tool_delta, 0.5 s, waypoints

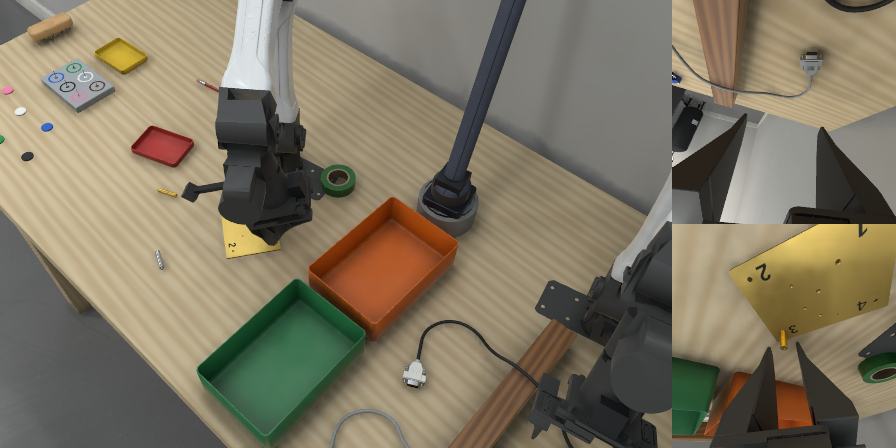R -112 821 603, 30 95 0, 0 0 100, 26. L 263 730 229, -33 81 -48, 85 3 -53, 75. Camera 856, 0 80 60, 100 1 0

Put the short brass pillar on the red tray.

R503500509
